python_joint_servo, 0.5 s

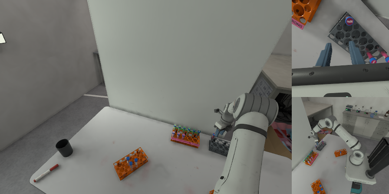R joints 22 53 79 0 48 -54, 660 -238 159, 1 0 -100, 53 -85 0, 36. Torso joints 574. Base. Camera 11 165 872, 81 14 -57, 18 -98 0
arm.servo_j([0.379, 0.932, 1.372, 0.004, 0.832, -0.939])
arm.gripper.move(0.036)
torso.move(0.574)
base.move(0.000, 0.000, 0.000)

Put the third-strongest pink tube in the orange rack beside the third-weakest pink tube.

arm.servo_j([0.545, 1.073, 1.078, 0.001, 0.984, -1.081])
